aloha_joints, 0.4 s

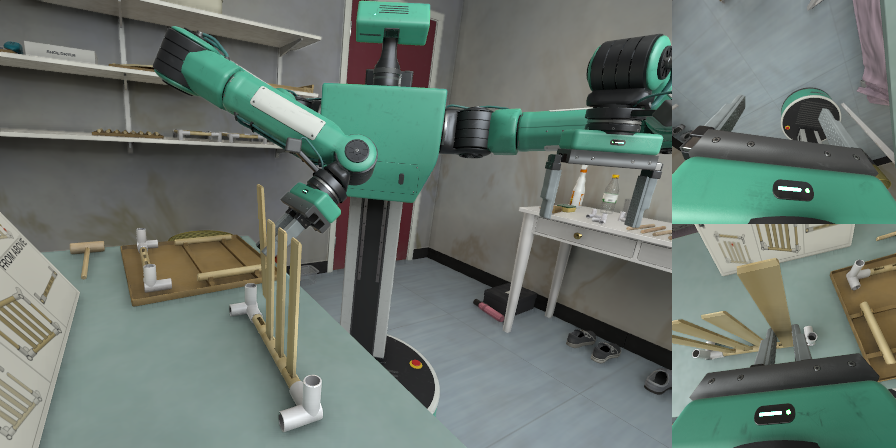R joints 104 17 -116 107 -113 102 -39, 590 -128 141, 45 -57 -69, -78 -62 0, 23. L joints 102 65 -90 111 98 -98 46, 523 357 235, 0 0 -100, 0 -100 0, 110. Torso joints 554. Base. Camera 1106 67 327, -96 -16 -25, -18 98 7
[1.778, 1.140, -1.576, 1.937, 1.717, -1.709, 0.807, 1.00, 1.808, 0.292, -2.021, 1.872, -1.977, 1.775, -0.680, 0.21, 0.554, 0.000, 0.000, 0.000]

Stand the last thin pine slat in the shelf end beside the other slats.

[1.778, 1.140, -1.576, 1.937, 1.717, -1.709, 0.807, 1.00, 1.786, 0.240, -2.061, 1.810, -2.024, 1.787, -0.676, 0.11, 0.554, 0.000, 0.000, 0.000]
